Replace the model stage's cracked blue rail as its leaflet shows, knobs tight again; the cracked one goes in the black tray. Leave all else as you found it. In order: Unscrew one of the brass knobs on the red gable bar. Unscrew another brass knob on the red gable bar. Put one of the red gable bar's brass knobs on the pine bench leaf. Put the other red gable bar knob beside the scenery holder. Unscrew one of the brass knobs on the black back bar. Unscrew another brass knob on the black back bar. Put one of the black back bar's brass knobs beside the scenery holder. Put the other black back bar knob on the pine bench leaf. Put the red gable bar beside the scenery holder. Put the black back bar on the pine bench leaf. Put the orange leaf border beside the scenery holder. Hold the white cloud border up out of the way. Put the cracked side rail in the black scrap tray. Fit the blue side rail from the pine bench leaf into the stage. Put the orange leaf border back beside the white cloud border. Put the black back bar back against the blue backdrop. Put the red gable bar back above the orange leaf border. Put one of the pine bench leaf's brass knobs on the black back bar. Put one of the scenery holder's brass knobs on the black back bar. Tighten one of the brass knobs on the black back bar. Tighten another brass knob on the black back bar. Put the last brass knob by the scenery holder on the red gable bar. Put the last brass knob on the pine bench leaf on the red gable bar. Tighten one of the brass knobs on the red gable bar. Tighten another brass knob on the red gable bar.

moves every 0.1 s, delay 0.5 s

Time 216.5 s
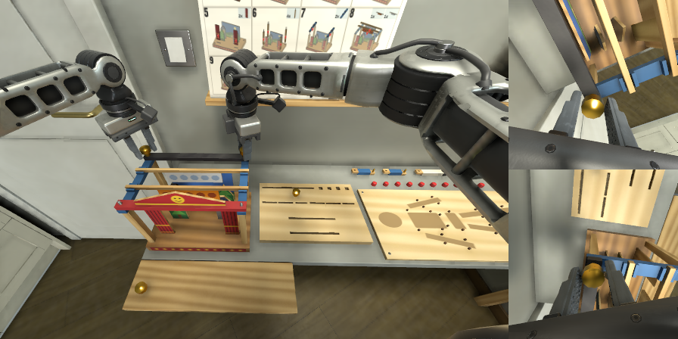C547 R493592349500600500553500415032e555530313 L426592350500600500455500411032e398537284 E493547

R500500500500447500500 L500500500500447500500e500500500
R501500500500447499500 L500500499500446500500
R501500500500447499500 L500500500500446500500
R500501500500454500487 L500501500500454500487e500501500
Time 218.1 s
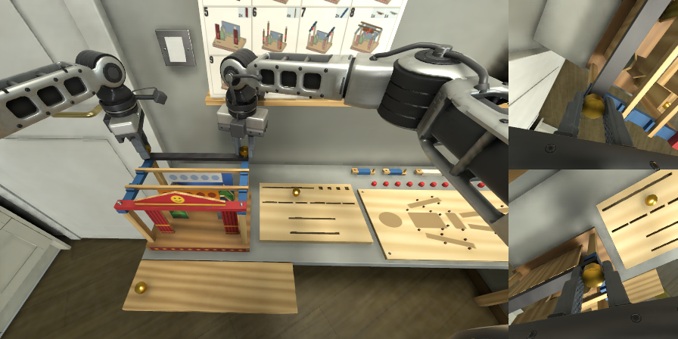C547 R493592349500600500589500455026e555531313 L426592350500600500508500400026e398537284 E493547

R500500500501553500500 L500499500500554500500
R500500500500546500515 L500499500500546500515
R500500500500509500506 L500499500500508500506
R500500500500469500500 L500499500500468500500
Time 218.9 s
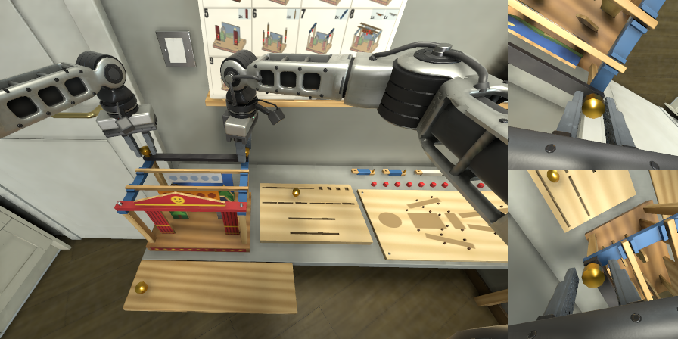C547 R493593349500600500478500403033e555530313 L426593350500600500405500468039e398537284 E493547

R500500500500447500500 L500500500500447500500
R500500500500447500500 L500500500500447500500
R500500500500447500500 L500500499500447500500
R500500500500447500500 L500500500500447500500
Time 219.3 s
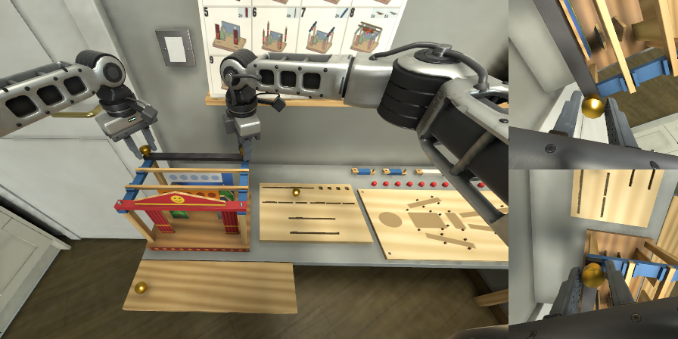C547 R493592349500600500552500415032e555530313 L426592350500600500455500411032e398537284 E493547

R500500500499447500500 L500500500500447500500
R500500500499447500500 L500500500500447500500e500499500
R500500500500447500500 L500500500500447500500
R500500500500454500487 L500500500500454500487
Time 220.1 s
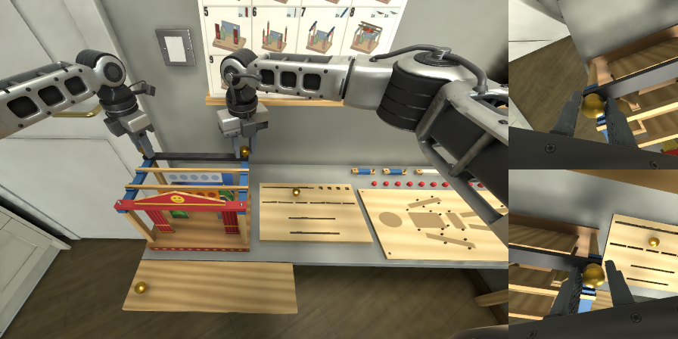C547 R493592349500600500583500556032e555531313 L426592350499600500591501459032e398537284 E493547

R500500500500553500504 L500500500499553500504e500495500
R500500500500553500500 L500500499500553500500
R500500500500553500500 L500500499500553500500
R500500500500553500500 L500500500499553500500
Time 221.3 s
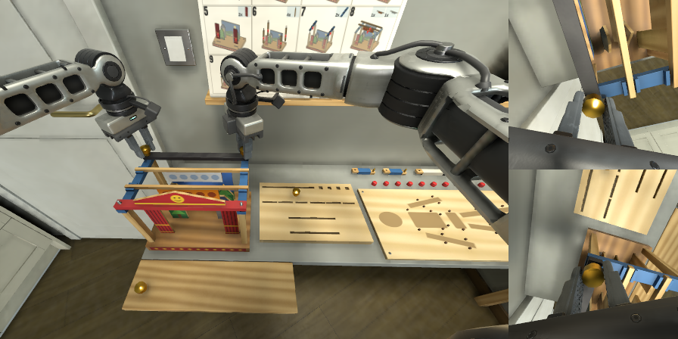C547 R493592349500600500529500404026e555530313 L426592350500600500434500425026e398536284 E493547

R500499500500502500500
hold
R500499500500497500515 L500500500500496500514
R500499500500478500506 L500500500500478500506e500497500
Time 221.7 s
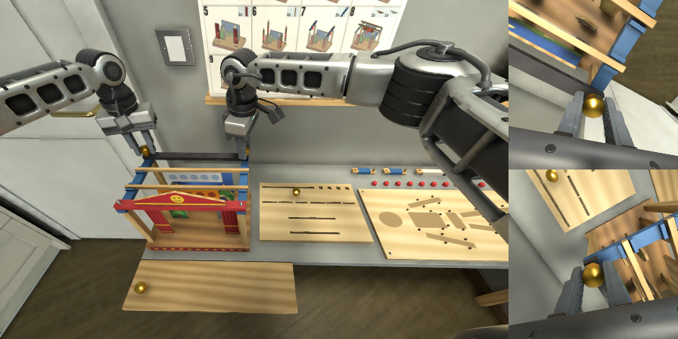C547 R493592349500600500464500407026e555530313 L426592350500600500402500482026e398536284 E493547

R500500500500457500500 L500500500500458500500
R500501499500448500500 L500500500500448500500
R500501499500447500500 L500501500500447500500
R501500500500447500500 L500499500500447500500e500500500
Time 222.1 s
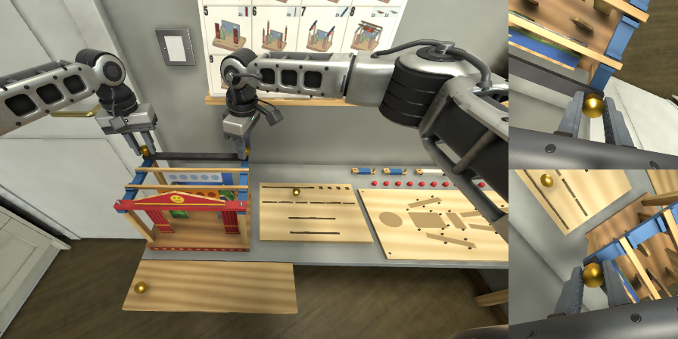C547 R493592349500600500464500407030e555530313 L426592350500600500402500481030e398536284 E493547

R501500500500447500500 L500499500500447500500
R500500500500447500500 L500500500500447500500
R500500500500447499500 L500501500500447500500e500500500
R500500500500447500500 L500500500500447500500
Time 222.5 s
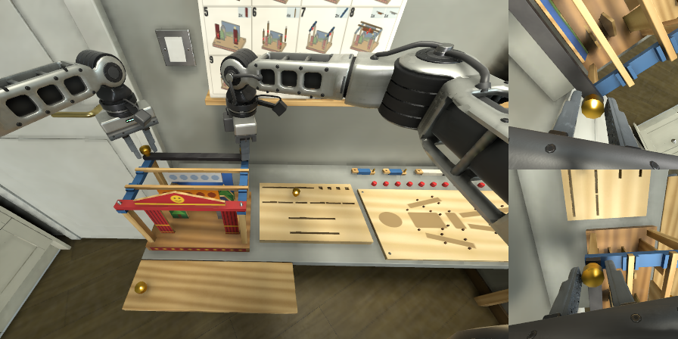C547 R493592349500600500535500406032e556530313 L426592350500600500438500422032e398537284 E493547

R500500500500447500500 L500499500500447500500
R500500500500447500500 L500500500500447500500
R499500500500447500500 L500501500500447500500e500500500
R500500500500447500500 L500501500500447500500
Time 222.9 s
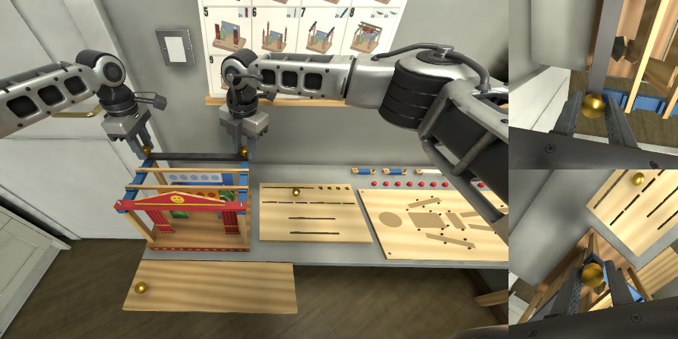C547 R493592349500600500592500460032e556531313 L426592350500600500514500401032e398537284 E493547

R500500500500454500484 L500499500500454500484
R500500500500489500500 L500500499500489500500
R500500500500527500500 L500500500500527500500
R500500500500544500500e499496501 L500500500500544500500
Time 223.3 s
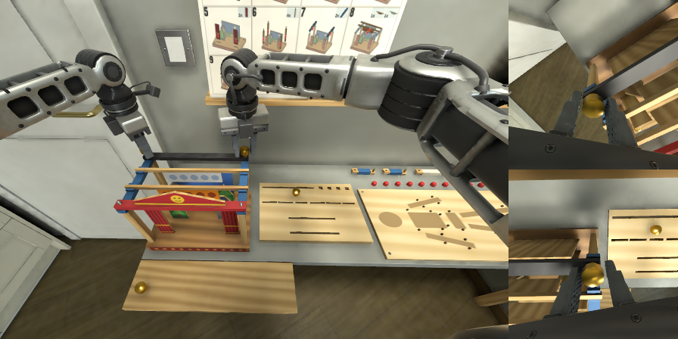C547 R493592349500600500592500538032e556531313 L426592350500600500581500441032e398537284 E493547

R500500501500548500500 L500500500500547500500
R500500500500548500500 L500500500499548500500e501496501
R500500500500548500500 L500500500500548500500
R500500500500548500500 L500500500500548500500
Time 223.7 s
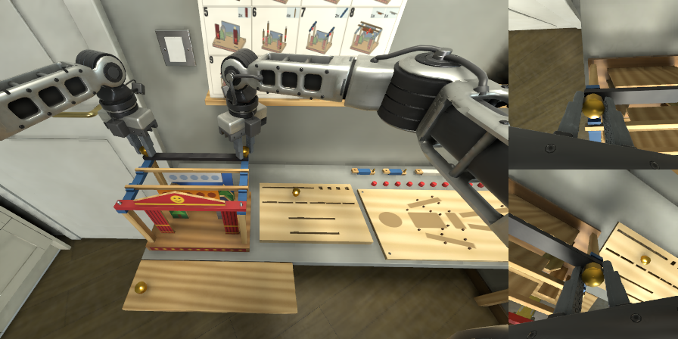C547 R493592349500600500579500562026e556531313 L426592350500600500594500465026e398538284 E493547

R500500500500548500500 L500500500500549500500
R500500500500549500500 L500500500500549500500
R500500500500549500500 L500500499500548500500e499496500
R500500500500549500500 L500500499500548500500
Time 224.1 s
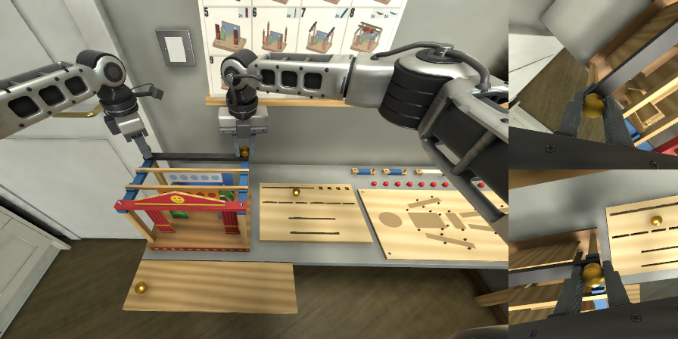C547 R493592349500600500599500487026e555530313 L426592350500600500541500409026e398537284 E493547

R500500500500548500500 L500500499500549500500
R500500500500548500500 L500500499500548500500
R500500500500545500500 L500500499500545500500
R500500500500529500500 L500500500500529500500
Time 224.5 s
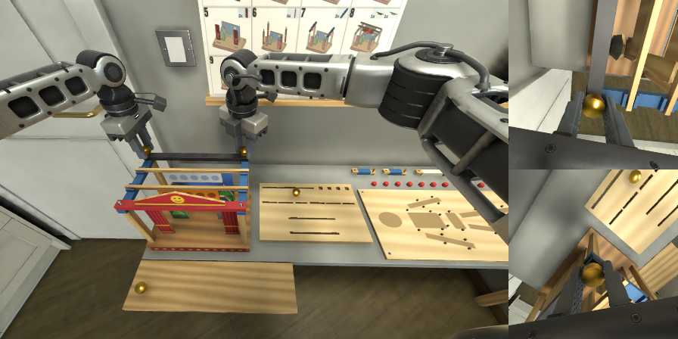C547 R493592349500600500566500425027e555530313 L425592350500600500471500404027e398537284 E493547

hold
hold
hold
R500500500500518500500 L500500500500519500500e499496499
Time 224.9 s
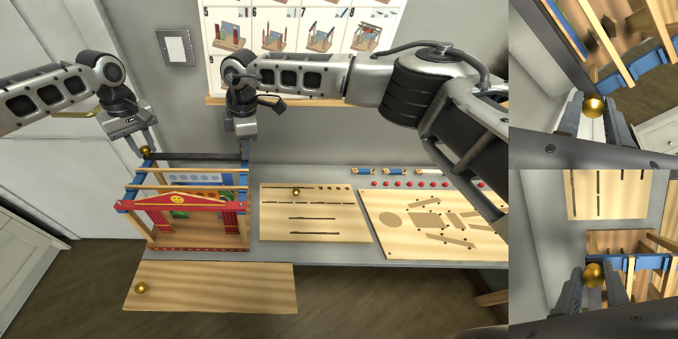C547 R493592349500600500503500400026e555530313 L426592350500600500416500446027e398537284 E493547

R500500500500533500500 L500500500500533500500
R500500500500524500500 L500500499500524500500
R500500500500509500500 L500500499500509500500
hold
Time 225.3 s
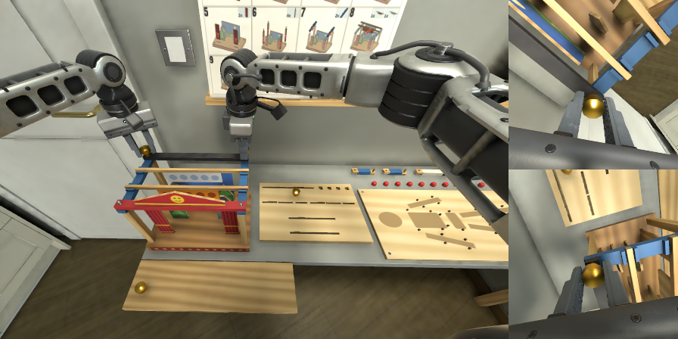C547 R493592349500600500494500400025e555530313 L426592350500600500412500453026e398537284 E493547

hold
R500500500500501500514 L500500500500501500515
R500500500500501500510 L500500500500501500510
hold
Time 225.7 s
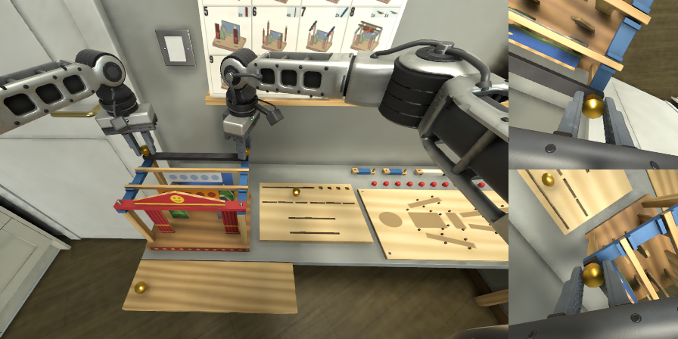C547 R493592349500600500464500407026e555530313 L426592350500600500402500482026e398536284 E493547

hold
R500492500 L500492500
R500477500 L500477500
R509470500500493500500 L499472488500494500500
R525475500500481500500 L498481467500482500500
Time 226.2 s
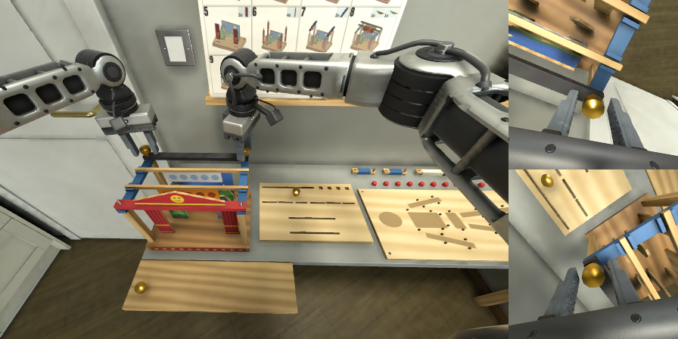C547 R493592349500600500463500407035e555530313 L426592350500600500401500483035e398536284 E493547

R537492500500471500500 L497492450500473500500
R543514501500464500500e539505495 L497496442499469500500e466497463
R543532501500462500500e537511493 L497499439499466500500
R539542502500464500500 L497501438499465500500
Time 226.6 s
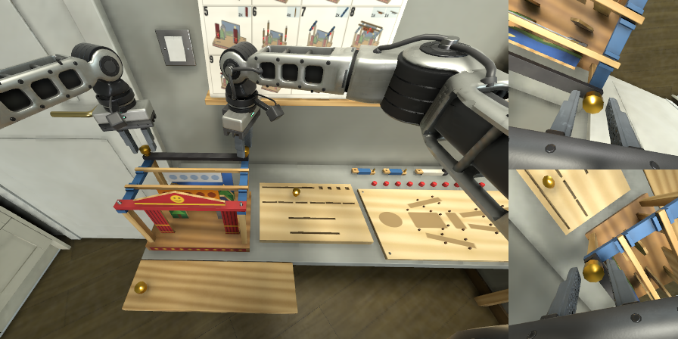C547 R493585349500600500464500407035e557526313 L426586350500600500402500482036e396533282 E493547

R534546502500464500500 L498507438499463499500
R530548502500462500500 L498514440499460499500
R528549503500461499500 L499525446499458500500
R527550504500460499500 L501538455499456500500
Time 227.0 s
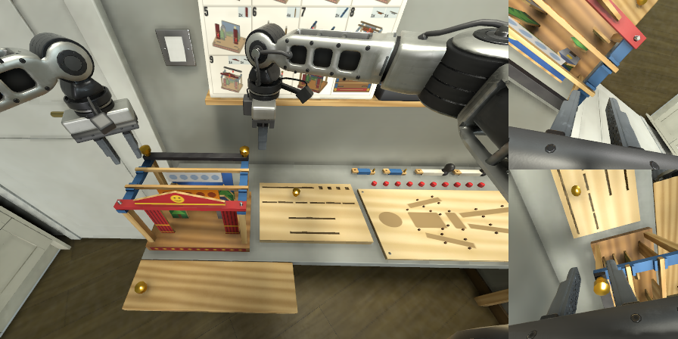C547 R510586350500600500510500400035e573527311 L424582328499600501417500445036e382532266 E493547

R524549504500462500500 L502549465500456500500e494508476
R521546503500467500500 L503555474500457500500e498511487
R516538503500476500500 L504557480500456499500e501515495
R509530502500485500500 L504557482500454499500e502515500
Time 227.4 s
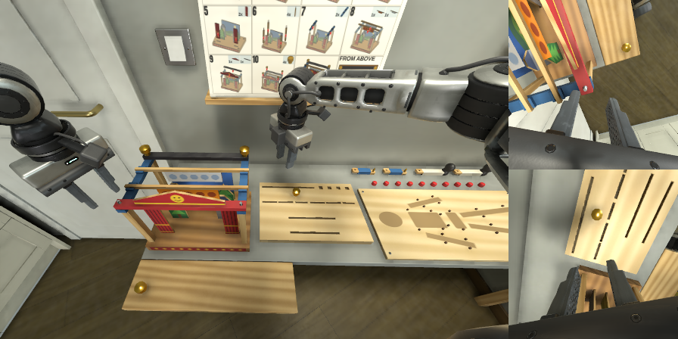C547 R525606350500600500561500421035e582536308 L423586302500600501461500408036e373534247 E493547

R504519501500492500500 L504553485500454500500e503517504
L504549487500457500500
R500501500 L503543490500467500500
R500499500501500500500 L502534494500480500500
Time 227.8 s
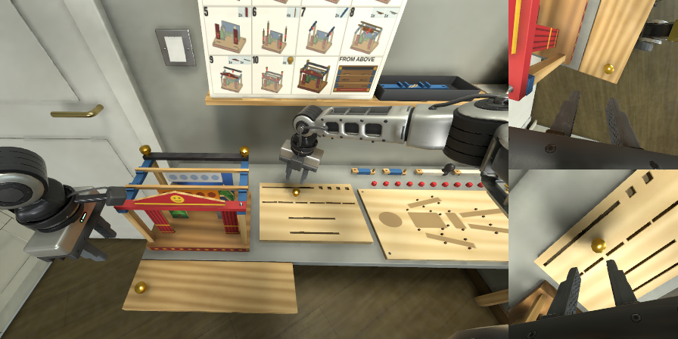C547 R535627352500600500593500463035e583546306 L424608287499600500526501403036e372539241 E493547

R500500500 L501522497500490500500
hold
hold
hold
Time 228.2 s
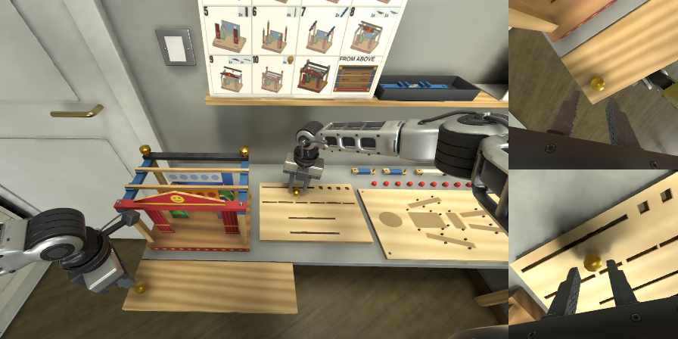C547 R536634352500600499596500473035e582548306 L426631281499600500579500439036e373547243 E493547

L500500500
R500501500 L500502500
R500509500 L500509501
R500517500 L500517501500500499500
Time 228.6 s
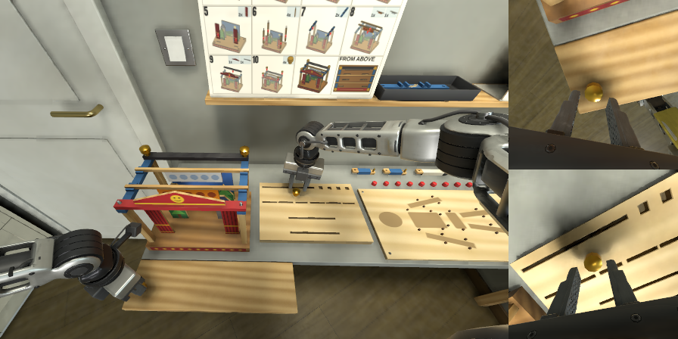C547 R536634352500600500596500473035e582548306 L426639280499600500587500451036e374550244 E493547

R500520500 L500519500
R500518500 L501517500
R500511500 L500511500
L500504500
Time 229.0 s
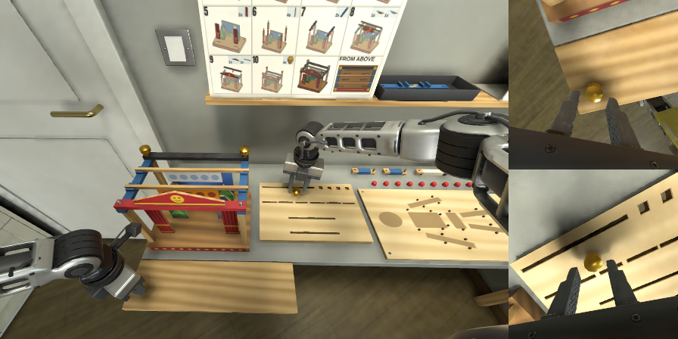C547 R536635352500600500596500473035e582549306 L426640280499600500587500450036e375551244 E493547

R501500501 L500501500
R501500501500500500483 L500500500500500500483
hold
hold
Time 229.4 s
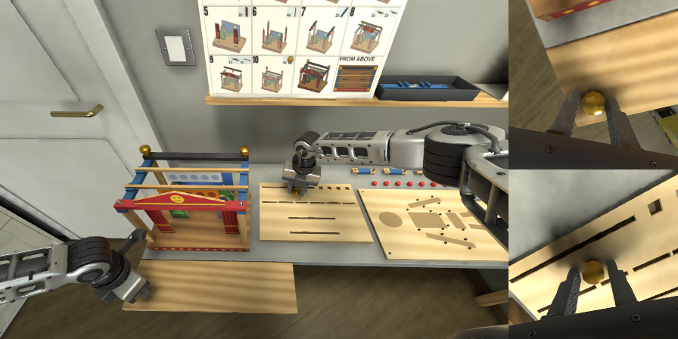C547 R536642352500600500596500473035e579552305 L427647280500600500587500450036e376554245 E493547

hold
R499498500 L500498500
R500490500500500500504 L500490500
R500483500 L500483500500500500504
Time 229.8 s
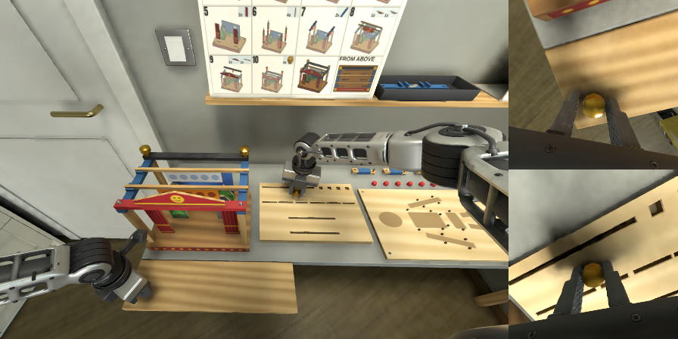C547 R537643352500600500596500473026e579553305 L426648280500600500587500450026e376554245 E493547

R500487499 L500487500
hold
L500500500
R500500501
hold
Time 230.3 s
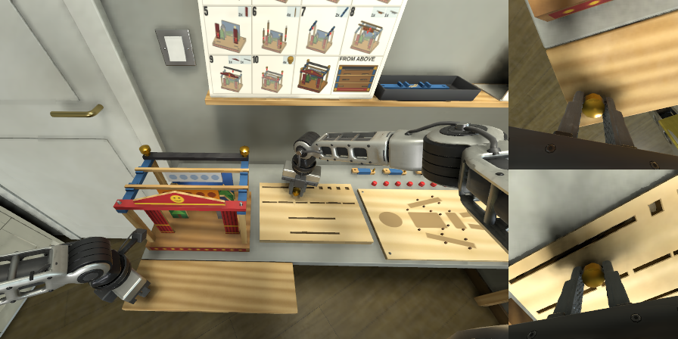C547 R537640352500600500596500473026e581551305 L426645280500600500587500450026e375552244 E493547

hold
hold
R495487495500494500500 L500487501500491500500
R489473490500487500500 L500474502500481500500
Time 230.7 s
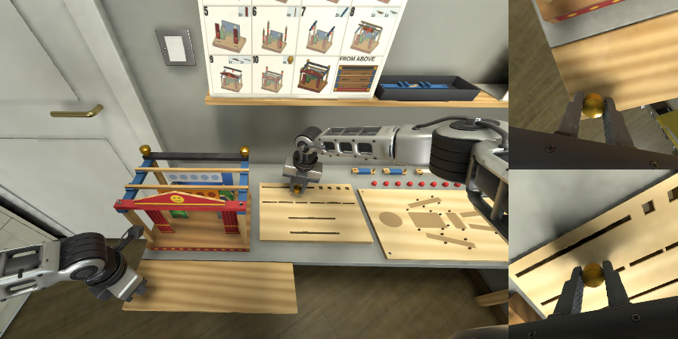C547 R536638352500600500596500473026e581550306 L426643280500600500587500450026e375552244 E493547

R483462484500478500500 L500465503500470500500
R477457478499471500500 L500461504500461500500
R473454475499467500500 L500459505500456500500
R471454473499465500500 L500459507500456500500e497485498
R471455472500465500500 L499459510499456500500
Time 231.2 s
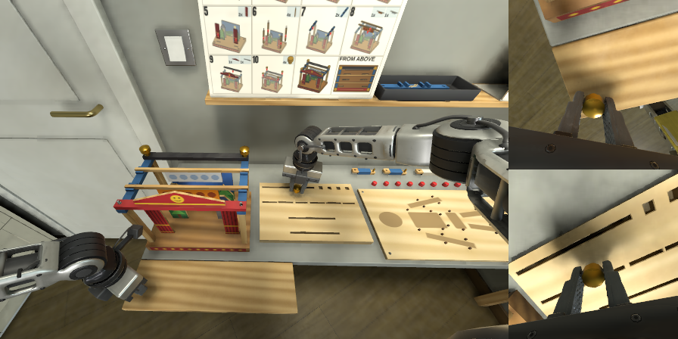C547 R535634351500600500598500479026e583547306 L426639280500600500591500459026e374550242 E493547

R471457472500466500500 L498458512499455500500
R470458471499466500500 L499457514500455500500
R469459470499467500500e483477506 L499457517500456500500
R468462468500467500500 L498458520500456500500
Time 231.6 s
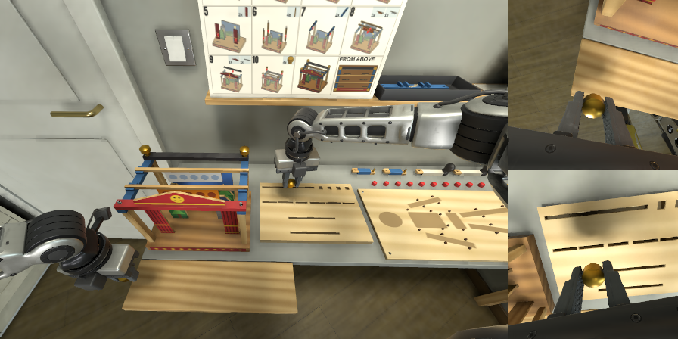C547 R525615341500600500597500524026e584537307 L426622282500600500599500517026e372544240 E493547

R467467467500467500500 L498460522500456500500
R467480467499470500500 L498466524500456500500
R470494470499474500500 L498474527500456500500e507494522
R479505479500482500500 L499487531500458500500e508498523
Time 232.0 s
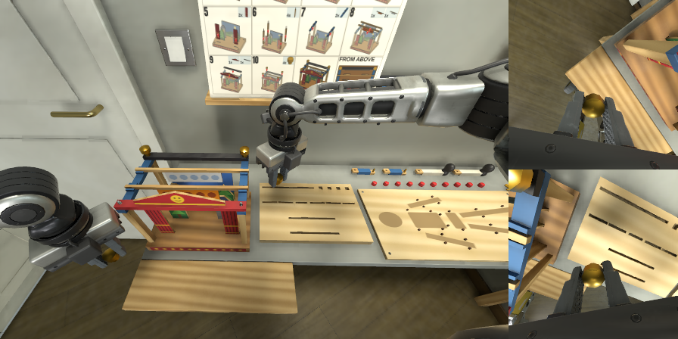C547 R511596329500600500572500569026e579528309 L426603288500600500566500575026e372540241 E493547

R488511488500490500500 L500499532500463500500e509502523
R495509495500495500500 L501508523500473501500
R498503499 L500511514501484501500
L500508505501493500500
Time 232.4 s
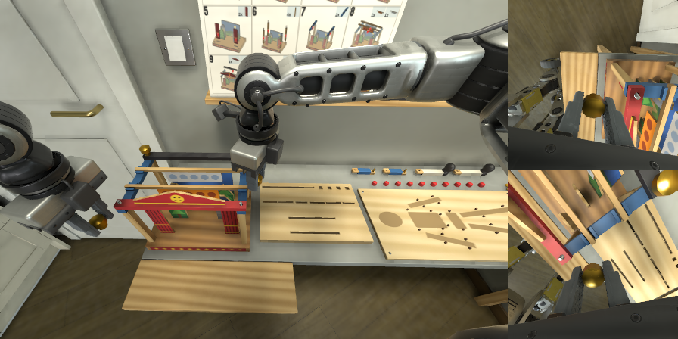C547 R497584314500600500532500595026e568523312 L425586298500600500505500600026e374537249 E493547

L500503501
hold
hold
hold
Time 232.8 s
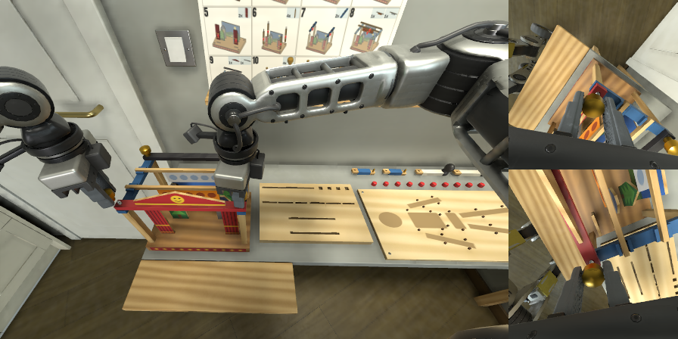C547 R493588310500600500518500598026e564525312 L425587309500600499457500590026e377539256 E493547

L500500500
R500502500 L500502500
R500504499 L500504500
R500505499 L500505500
R500505499 L500505500
R500506500 L500505500
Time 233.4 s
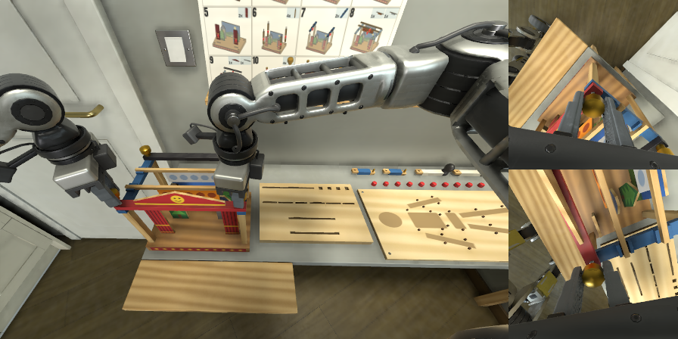C547 R492588310500600500518500598026e564525313 L425588310500600500454500589026e377539257 E493547

R500506500 L500505500
hold
R500500500 L500500500
hold
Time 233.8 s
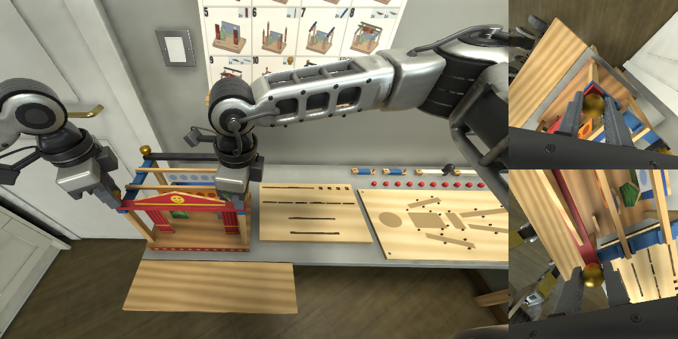C547 R492590309500600500518500598026e564526313 L425590310500600500454500589026e377540256 E493547

hold
hold
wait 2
R500500500500523500500 L500500500500523500500
R500500500500546500500 L500500500500546500500
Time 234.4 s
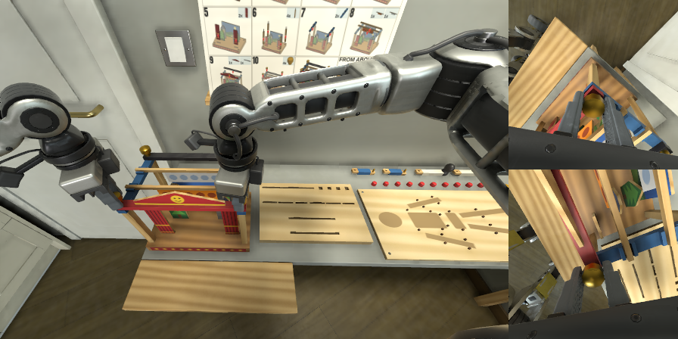C547 R492591309500600500518500598026e564526313 L425591310500600500454500589026e377540256 E493547

R500500501500554500500 L500500500500554500500
R500500501500555500500 L500500500500555500500
R500500500500555500500 L500500500500555500500
R500500500500555500500e500497500 L500500500500555500500e500496501
R500500500500555500500 L500500500500555500500
R500500500500554500500 L500500500500554500500
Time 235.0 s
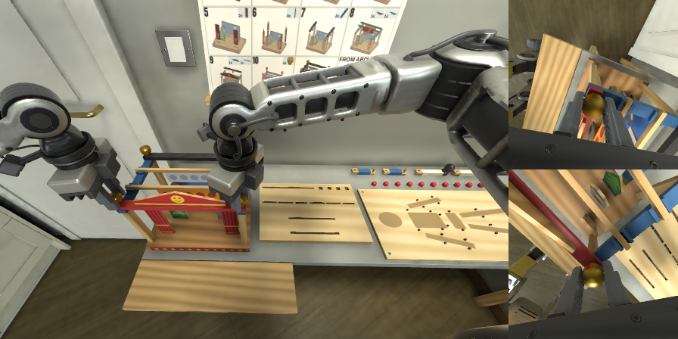C547 R492591309500600500567500575026e564527313 L425591310500600500507500600026e377541256 E493547

R500500500500554500500 L500500500500554500500
R500500500500555500500 L500500500500555501500
R500501500501555500500 L500501500500555501500e500497501
R500501500501555500500 L500501500500555500500
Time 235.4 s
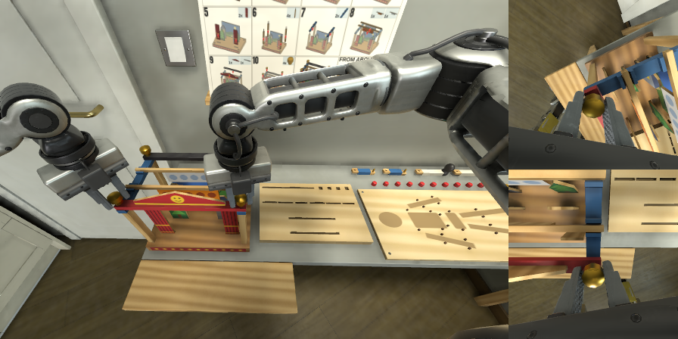C547 R492591309500600500600500500026e564526313 L425591310500600500579500561026e377540256 E493547

R500501500500555500500 L499501500500555500500
R500501500500555500500e500498500 L500501500500555500500
R500501500500555500500 L500501500500555501500
R500501500500555500500 L500501500500555501500
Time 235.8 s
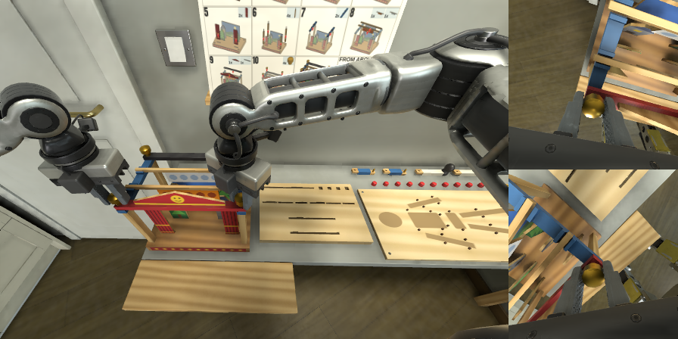C547 R492591309500600500568500427026e564526313 L425591310500600500599500483026e377539257 E493547

R500501500500555500500 L500501500500555500500
R500501500500555500500e500498500 L500501500500555500500
R500501500500555500500 L500501500500554500500
R499501500500554500500 L500501500500554500500
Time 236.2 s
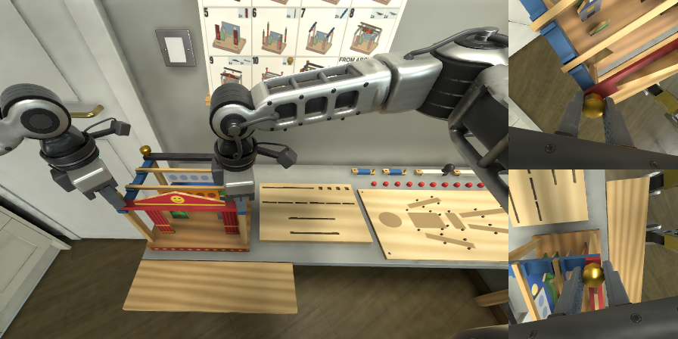C547 R492592309500600500491500400026e564526313 L425592310500600500554500416026e377539257 E493547

R499501500500554500500 L500501500500555500500e500496501
R500501500500555500500e500498500 L500501500500555500500
R500501500500555500500 L500501500500555500500
R500501500500555500500 L500501500500555500500
